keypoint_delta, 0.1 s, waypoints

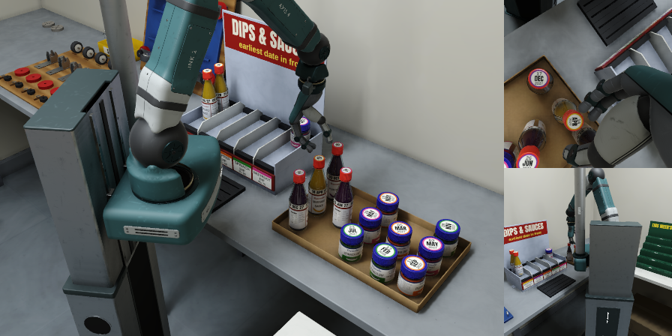R 146 737 1130, 51 80 -32, -67 60 43, 43, tips 15 18 124, 24 76 126, 6 76 125. Base. Camera 963, -2 58 81, 100 3 0

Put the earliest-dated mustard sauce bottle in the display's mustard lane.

R500508500503497498497503502t500496500i500503500m500504500 B501500500
